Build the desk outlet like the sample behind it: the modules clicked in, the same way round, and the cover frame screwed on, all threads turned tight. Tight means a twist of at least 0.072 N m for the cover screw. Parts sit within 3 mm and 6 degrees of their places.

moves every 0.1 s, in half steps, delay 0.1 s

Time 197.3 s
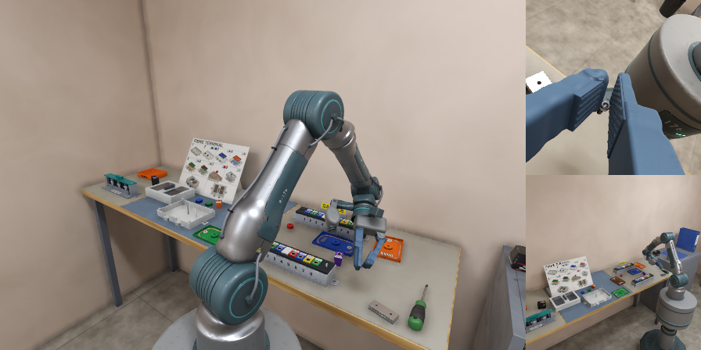C519 R555620415471559425405488528007e524519414

R388496595513524494500
R386500594512526498500
R385500594506526501500
R386498594502528506500
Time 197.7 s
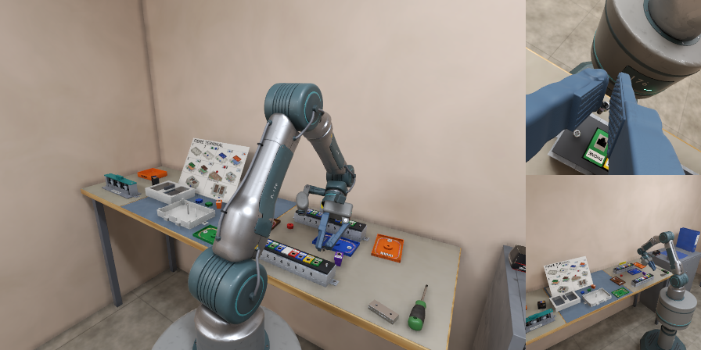C519 R532620435461564434410489542007e515517418

R384498594497526509500
R386498594494524513500
R385502594490522514500
R386506592489520515500
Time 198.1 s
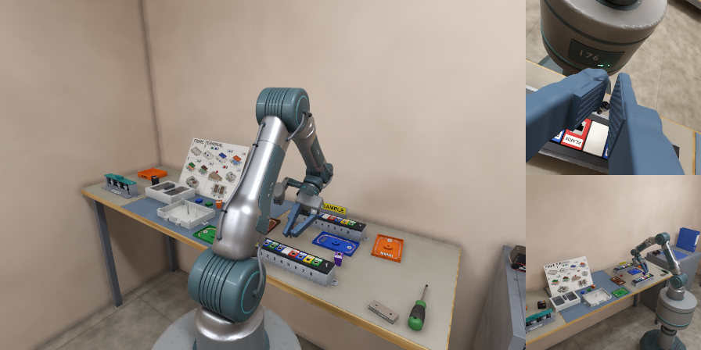C519 R509620454446556437419485556007e511521428

R394518585489516515500
R409534573490512513500
R435548551491508510500
R464556528494506507500
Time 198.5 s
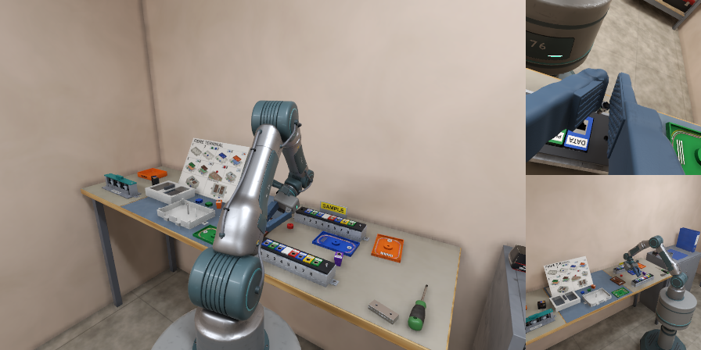C519 R494626467439548437423483562007e507531441

R486546508
R496524500
R499506498
hold
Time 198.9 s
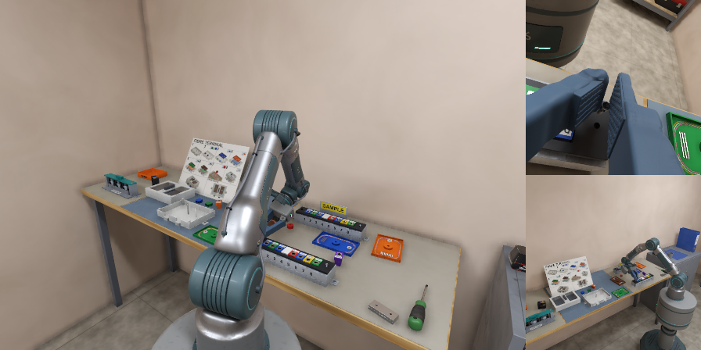C519 R492632468437547438425483564007e508535445

hold
hold
R501504508
R504510514
R503510512
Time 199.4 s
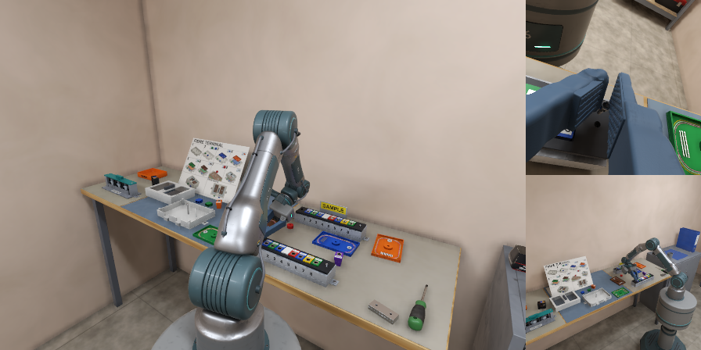C519 R492633470437547438425483564007e509536446

R501506502
R499504498
R499504498
R499504498
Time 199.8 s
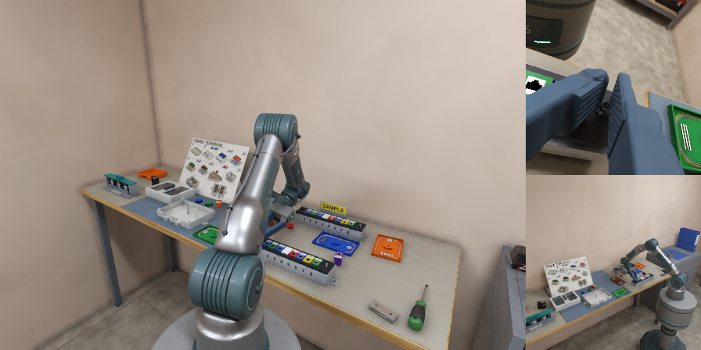C519 R493635470437547438425483564007e509538447

R499504498
hold
hold
hold
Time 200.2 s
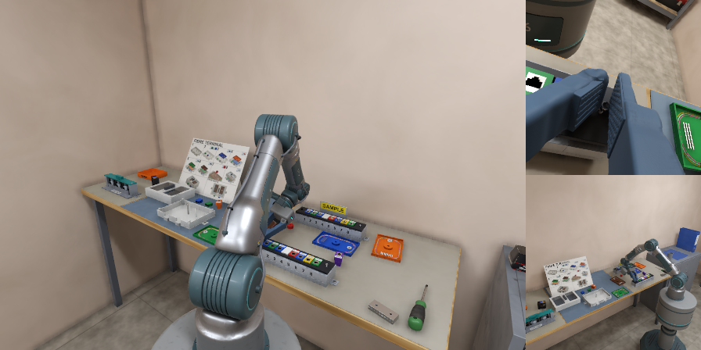C519 R493636470437547438425483564007e509538447

hold
hold
R500498496
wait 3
R499498498500500500507
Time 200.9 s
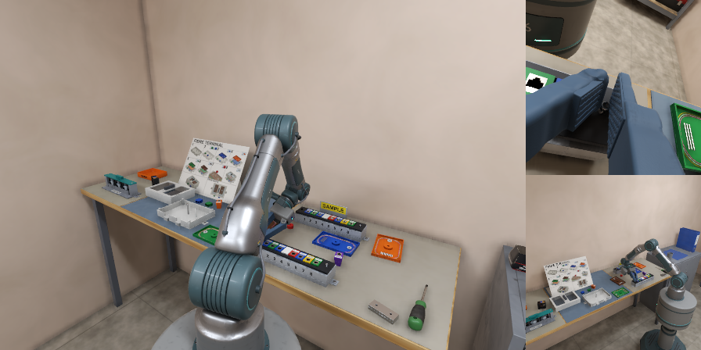C519 R493636470437547438425483564007e509538447

hold
hold
hold
R499498498
R499496498
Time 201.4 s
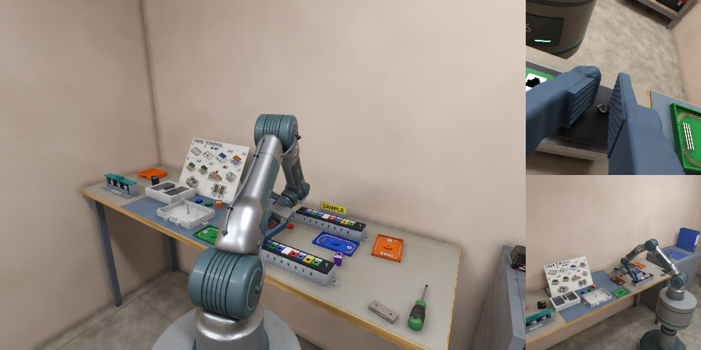C519 R493635470437547438425483564013e509538447

R497490499500500500510
R497476499
R497468499503500497500
R497478497514500472500
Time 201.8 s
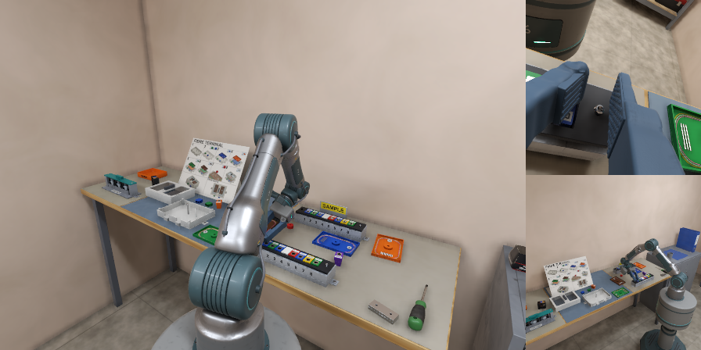C519 R492633470437547438425483564024e508535445

R497498497527498447500
R496506497539498435500
R499508503545498436500
R502508506553498440500
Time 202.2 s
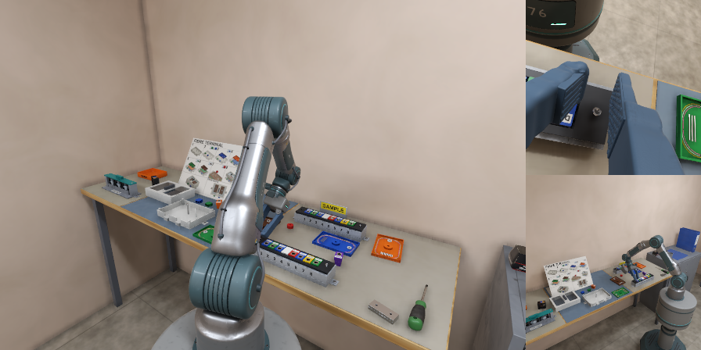C519 R492633470464581453421500561024e496519430

R503510508559498445500
R505510509564498452500
R504510512563496461500
R503504508543496477500
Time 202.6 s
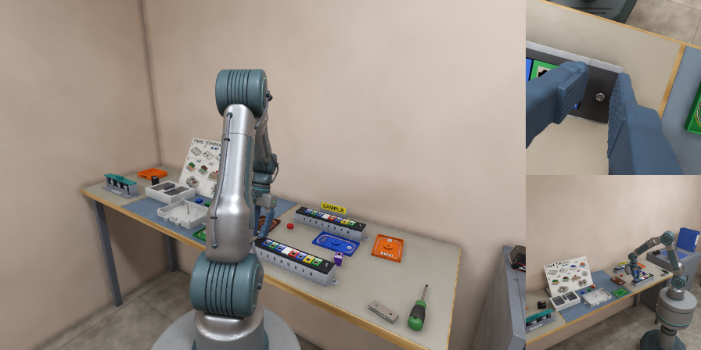C519 R493635472496600492420502560024e485506408

R501500504
hold
hold
R501504494
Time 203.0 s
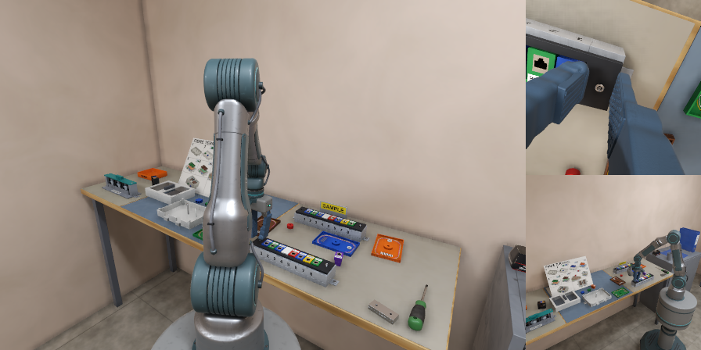C519 R493636473500600500419500559024e484505405

R501512492
R502516493
R502512496
R500508497
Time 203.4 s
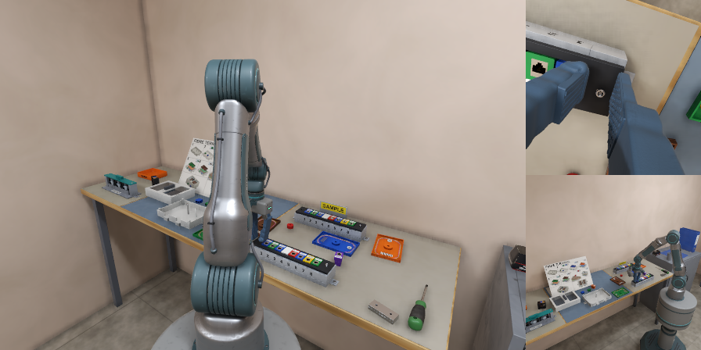C519 R493638472500600500419500559024e485506406

R500506497
hold
hold
hold
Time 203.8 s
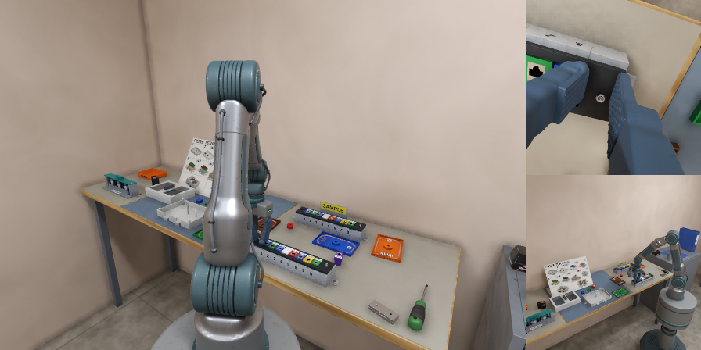C519 R493639472500600500419500559024e485506407

R499500498
R499502498
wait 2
R507502492
R516500491
R529500509
R535500531
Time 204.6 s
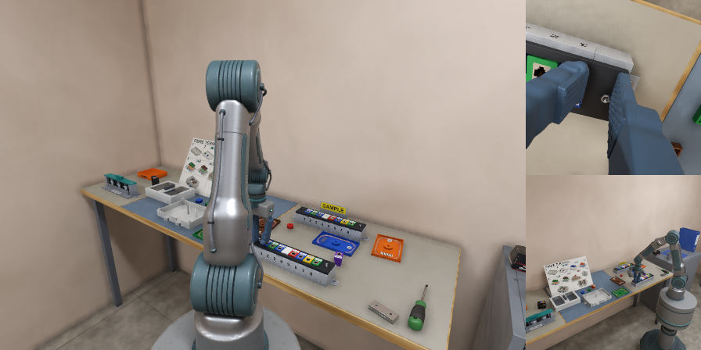C519 R495639473499600500419500559024e486506407

R526498533
R505496516
R479496485502500499500
R467496462
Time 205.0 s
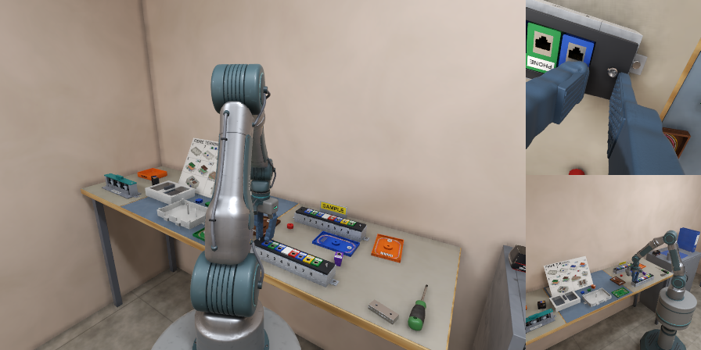C519 R495639475500600500419500559024e486507409

R483498460
R507502480
R528502511
R536502533
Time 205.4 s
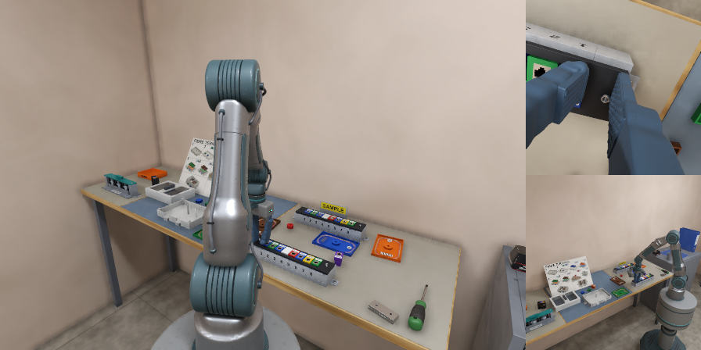C519 R495639474499600500419499559024e486506407

R526498533
R505496516
R479496485
R467496462
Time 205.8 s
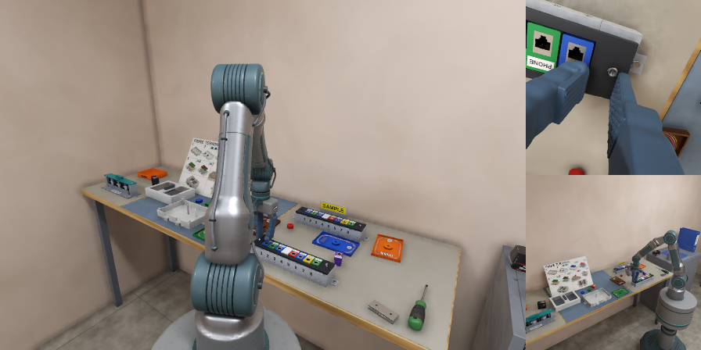C519 R495639475500600500419500559024e486507409

R483498460
R506502478
R528502511
R536502533
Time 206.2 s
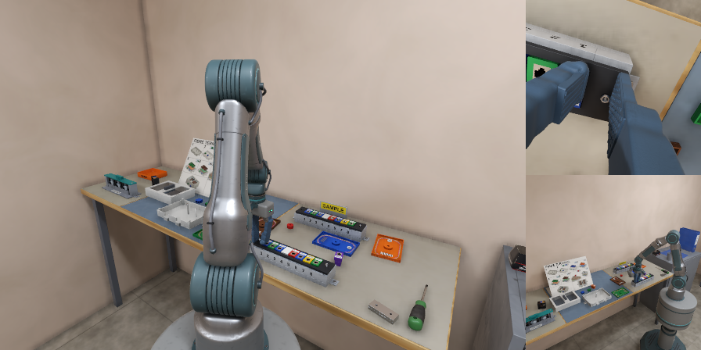C519 R495639473499600501419499559024e486506407

R526498533
R505496516
R479496485
R467496462
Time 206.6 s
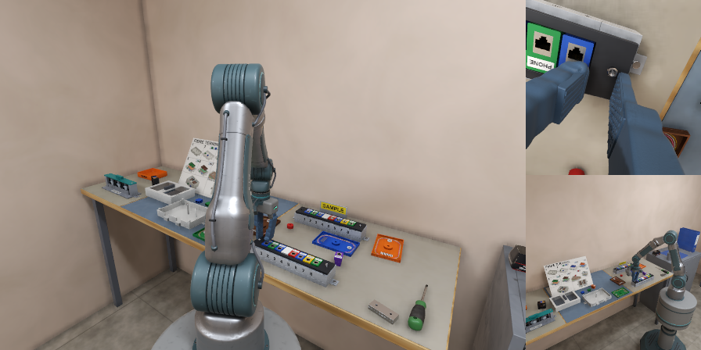C519 R495639475500600500419500559024e486507409

R484498462
R507502480
R528502511
R536502533
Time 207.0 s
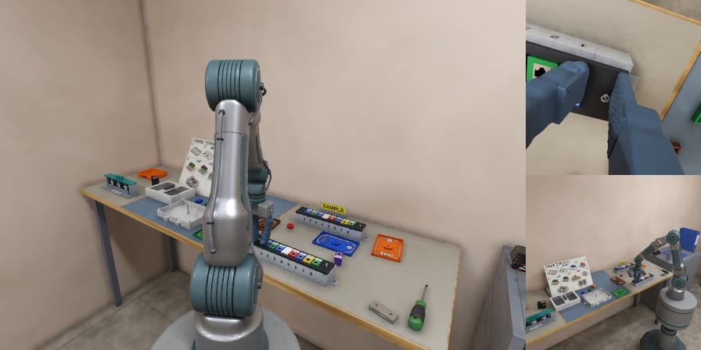C519 R495639473499600501419499559024e486506407

R526498533
R505496516
R479496485
R467496462
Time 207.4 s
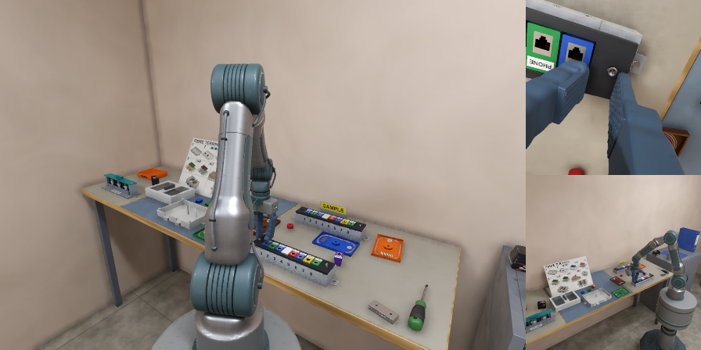C519 R495639475500600500419500559024e486507409

R483498460
R507502480
R528502511
R536502533
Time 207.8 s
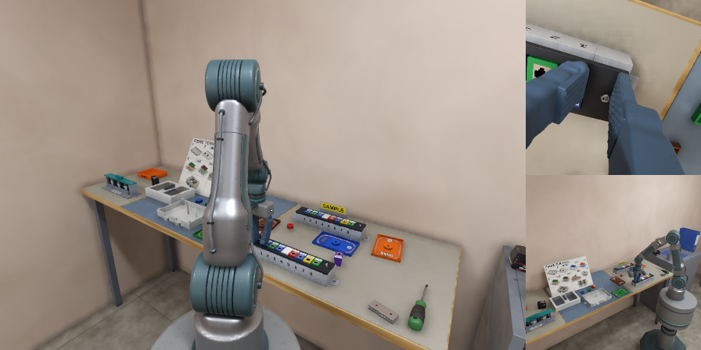C519 R495639472500600501419499559024e486506407

R526498533
R505496516
R481496487
R467496462
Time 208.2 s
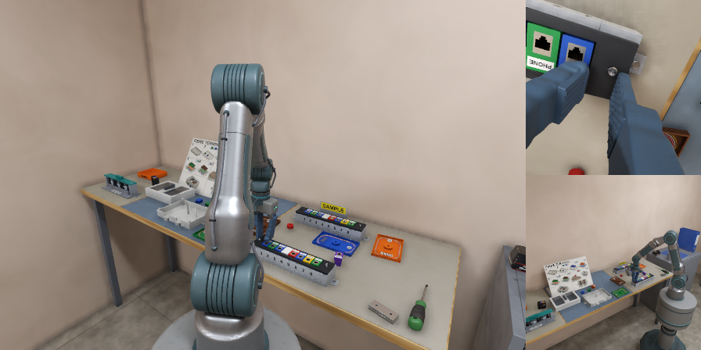C519 R495639475500600500419500559024e486507409

R483498460
R506502478
R528502511
R536502533
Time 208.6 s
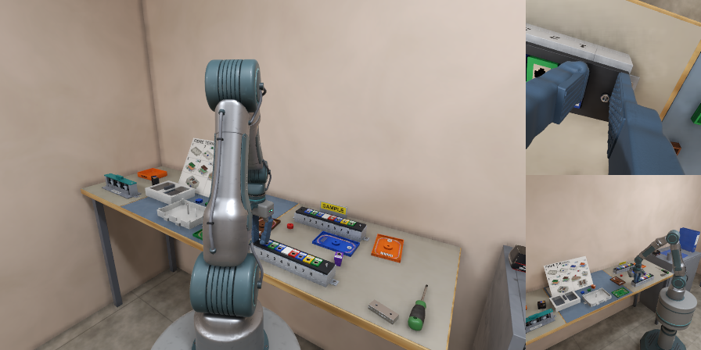C519 R495639473499600501419499559024e486506407

R528498534
R505496516
R481496487
R467496462
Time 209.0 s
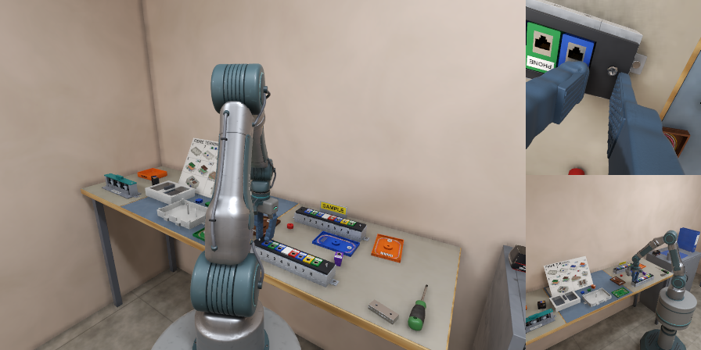C519 R496639476500600500420500559024e486507409

R483498460
R506502478
R528502511
R536502533
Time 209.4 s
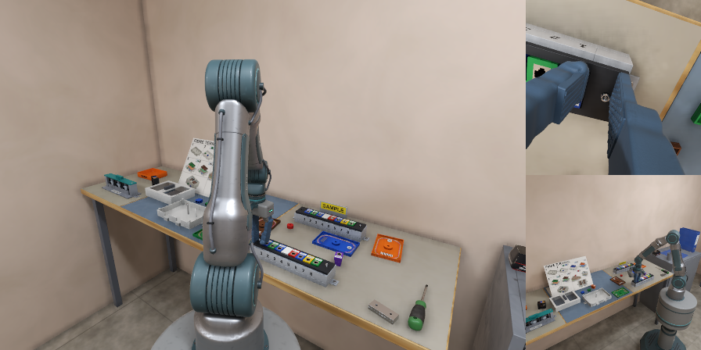C519 R495639472500600501419499559024e486506407

R526498533
R505496516
R481496487
R468496464
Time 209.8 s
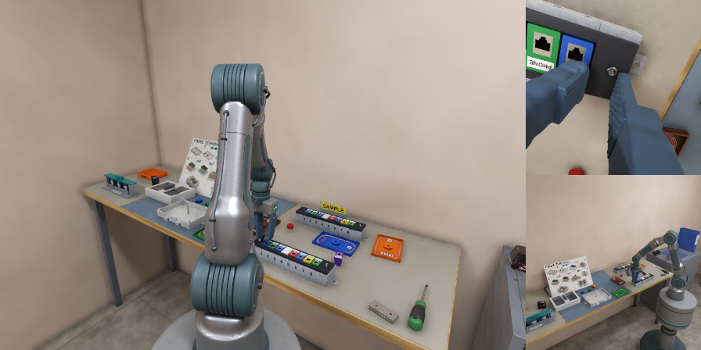C519 R495639475500600500419500559024e486507409

R483498460
R506502478
R528502511
R538502534
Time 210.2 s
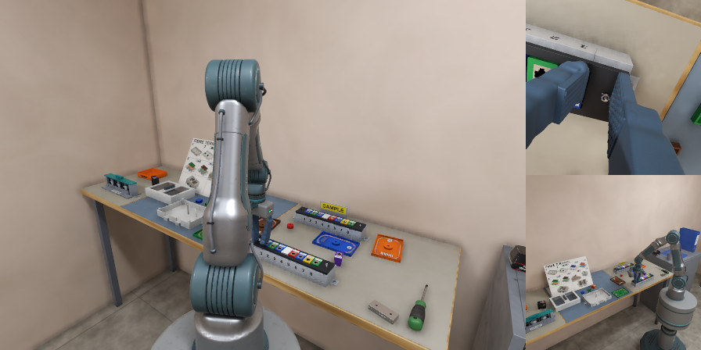C519 R494639472500600500419499559024e486506407

R529500536
R508498521
R482498489
R467496462
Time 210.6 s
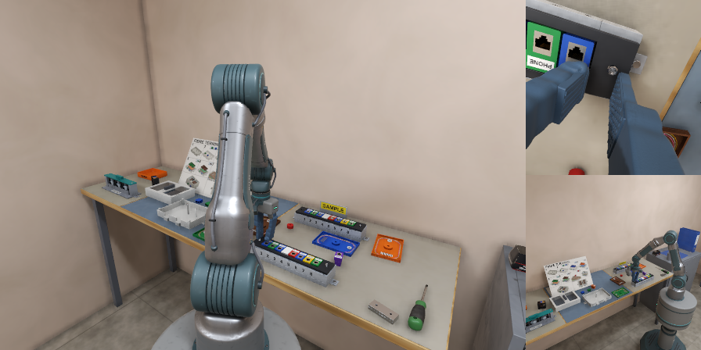C519 R495639475500600500419500559024e486507410

R482498459
R506500478
R528502511
R536500533
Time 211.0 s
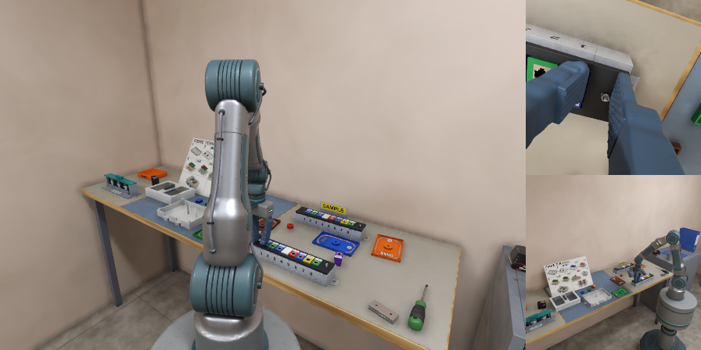C519 R494639472499600500419499559024e486506407

R529498536
R507492520
R485482496
R473472480
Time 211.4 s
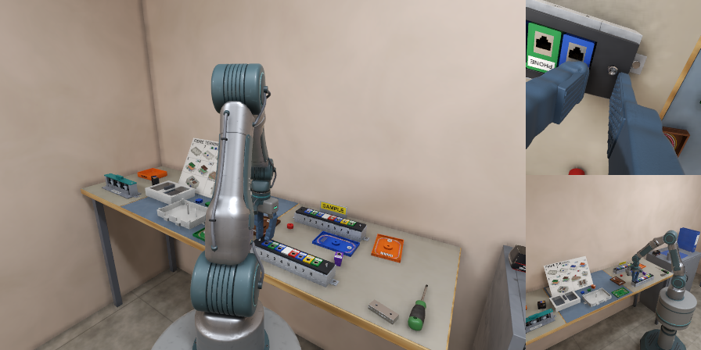C519 R496637476500600500419500559024e486507409

R481480481
R494490492
hold
hold
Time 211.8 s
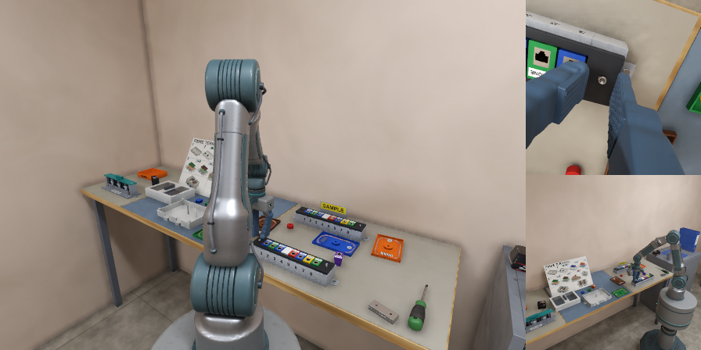C519 R494636474500600500419500559024e485505406

R502478496500512500500
R507456492500528500500
R525442480500550500500
R544446469500566500500
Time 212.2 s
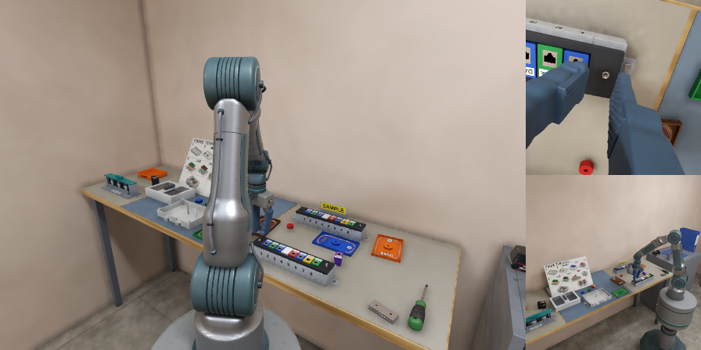C519 R497627472500600500437500577024e485504400

R559458460500578500500
R565474453500584500500
R567484453500588500500
R563490456500590500500
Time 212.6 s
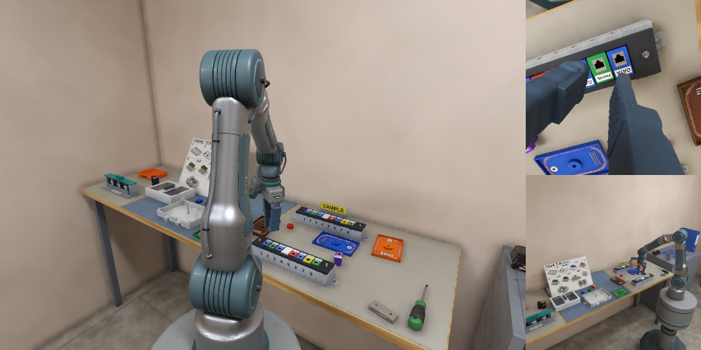C519 R510622464499600501492499600024e486502391

R562494457500590500500
R560498458498588500500
R558500460498588498500
R556500460499588498500
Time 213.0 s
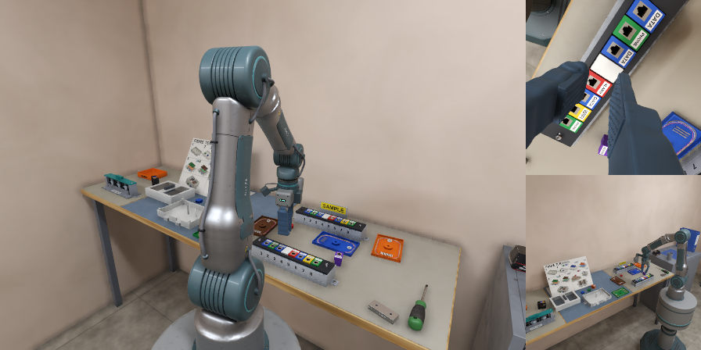C519 R521622456499600500546500589024e488501387

R558498459499588498500
R559498459499588498500
R560500458499588499500
R562504458498588499500
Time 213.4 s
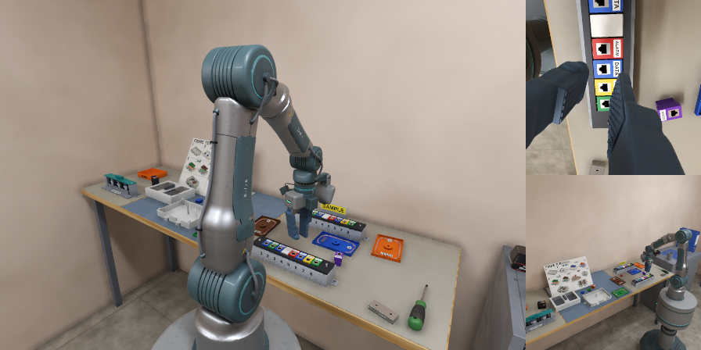C519 R533622448499600501590501544024e490501385

R565510454498588499500
R569516454499588497500
R565532457500582498500
R557546461500572498500
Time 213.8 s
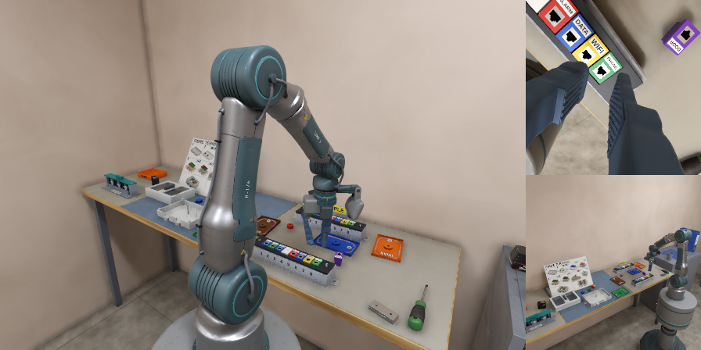C519 R547626439499600501599501484024e495502387

R536552474498550498500
R516548489498530499500
R501530497499512498500
hold
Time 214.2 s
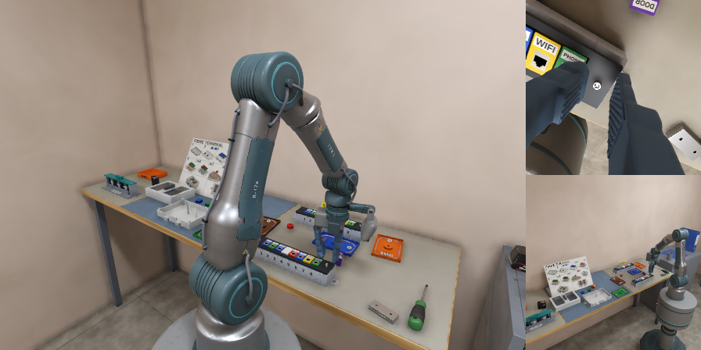C519 R552636436499600500591501459024e502504391

hold
hold
hold
hold
R496498500
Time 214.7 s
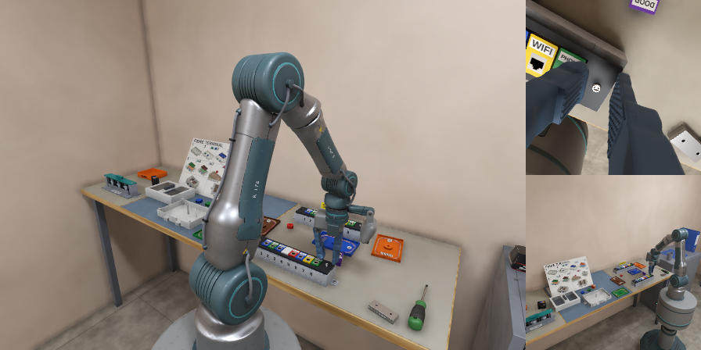C519 R552636436500600500591500459024e501504391

R496498502
hold
hold
hold
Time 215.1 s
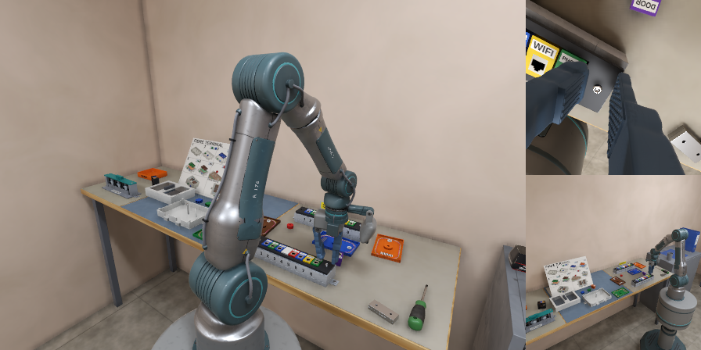C519 R552636436500600500591500459024e501504392

R494504501
R492510501
R493512503
R495510502
R496508502
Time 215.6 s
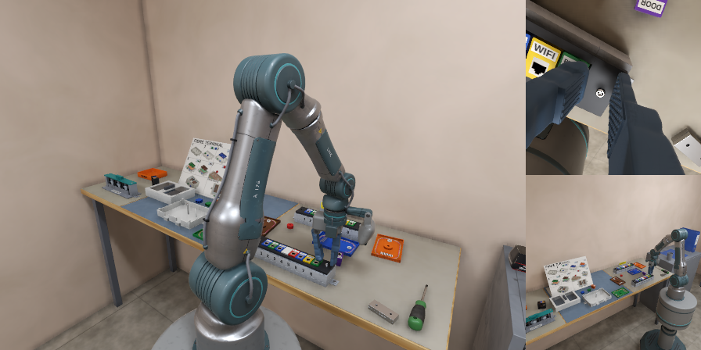C519 R551638437500600500591500459024e503504393

R497506499
hold
R499500498
hold
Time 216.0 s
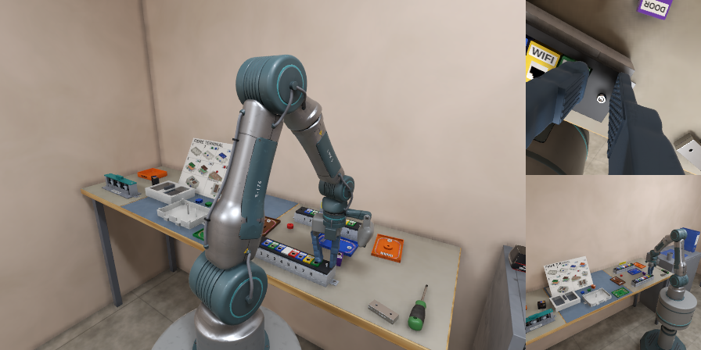C519 R551639437500600500591500459024e503505394

hold
R490500502
R481500502
R472502482
R471502458
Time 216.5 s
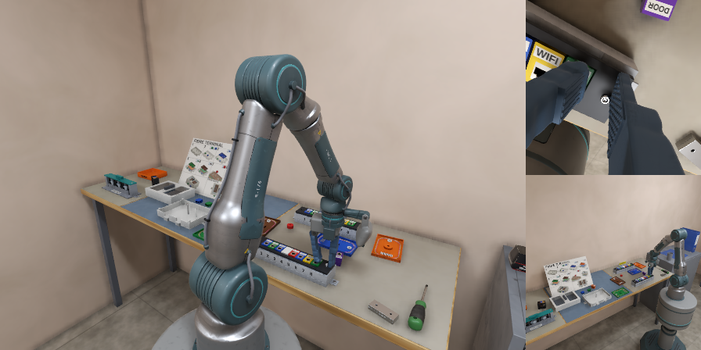C519 R550639437501600500591500459024e502504393

R478500455
R495498474
R513496514
R522498540
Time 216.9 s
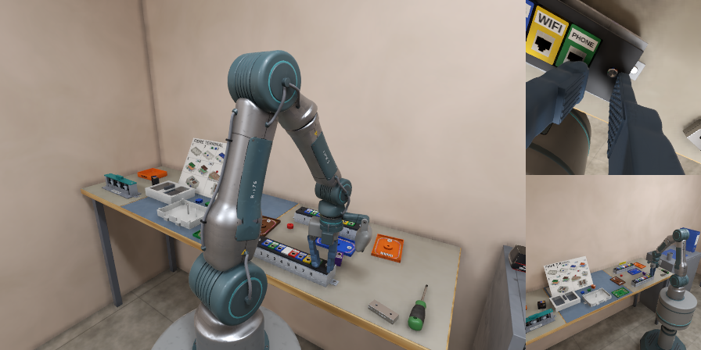C519 R549639434500600500591500459024e501503391

R507500541
R488502518
R474502481
R470502457
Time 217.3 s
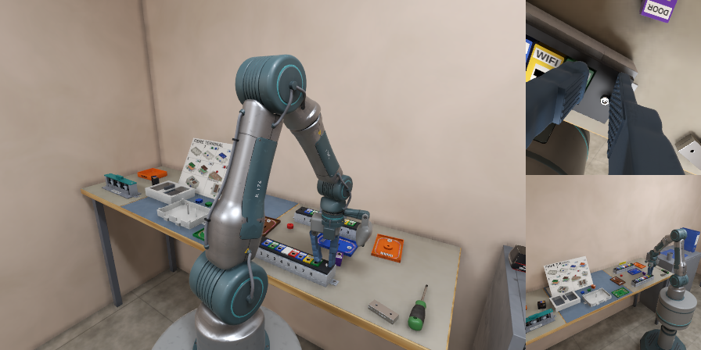C519 R549639436501600500591499459024e502504393

R475500454
R493498475
R513496514
R522498540
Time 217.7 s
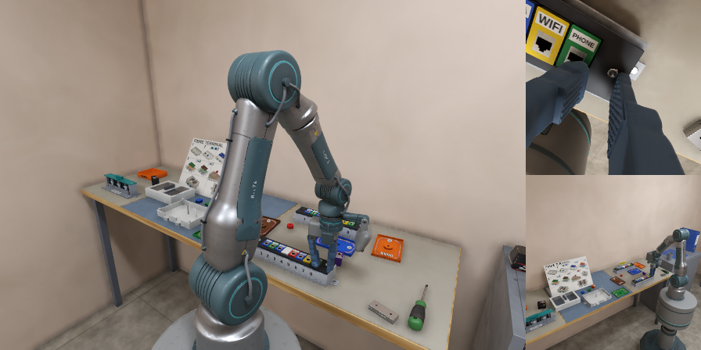C519 R548639433500600500591500459024e501503391

R508500538
R489502516
R474502481
R470502457
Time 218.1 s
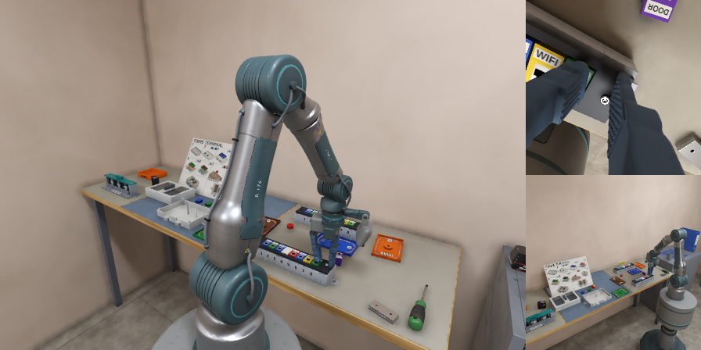C519 R550639437501600500591499459024e502504393

R475500454
R493498475
R513496514
R522498540
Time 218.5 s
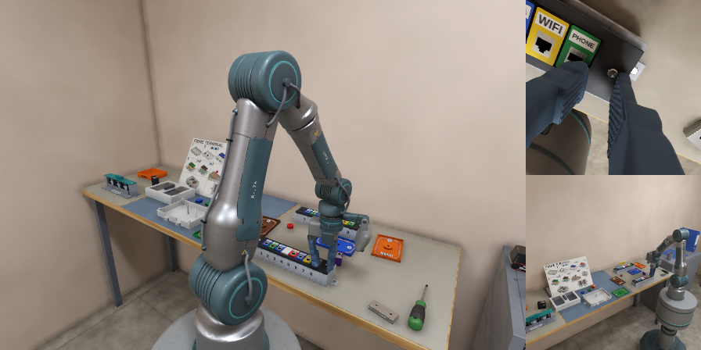C519 R548639433500600500591500459024e501504391

R508500538
R489502516
R474502481
R470502457
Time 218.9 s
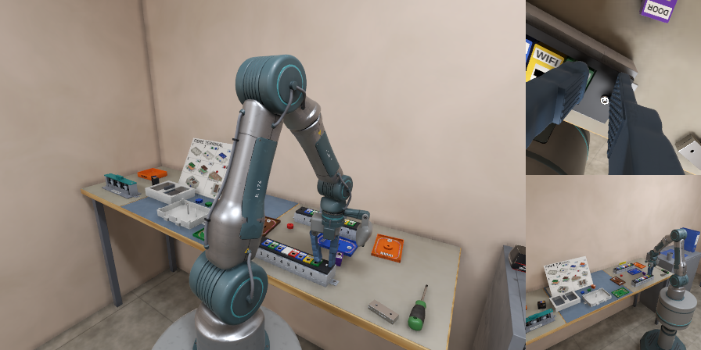C519 R550639437501600500591499459024e502504393

R475500454
R493498475
R512496512
R522498539
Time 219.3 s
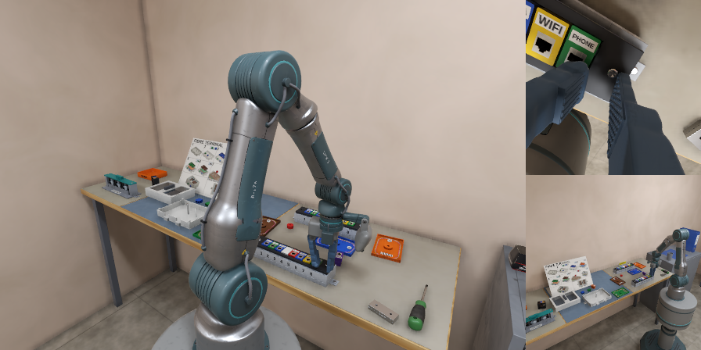C519 R548639433500600500591500459024e501503391

R508500538
R489502516
R474502481
R470502457
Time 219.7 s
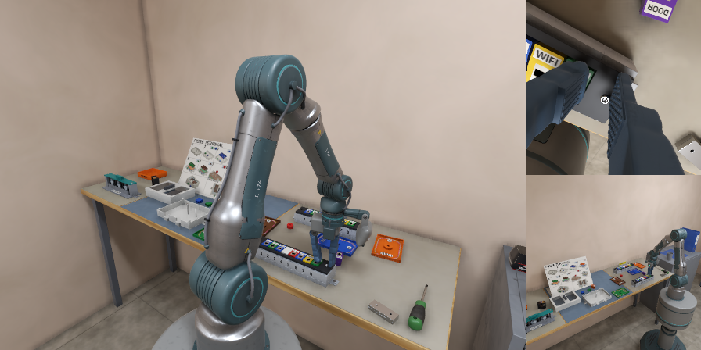C519 R550639437501600500591499459024e502504393

R476500456
R493498475
R512496512
R522498539
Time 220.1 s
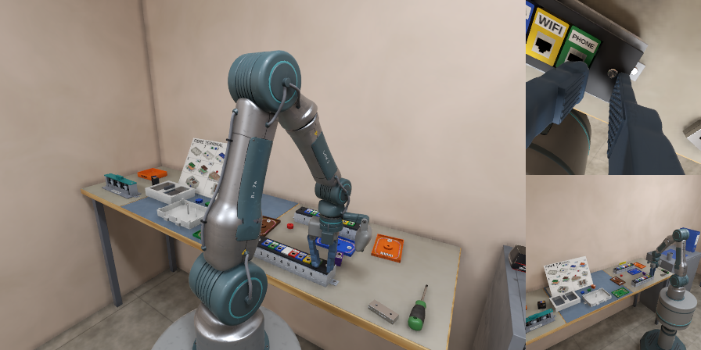C519 R548639433500600500591500459024e501503391

R508500538
R488502516
R474502481
R470502457
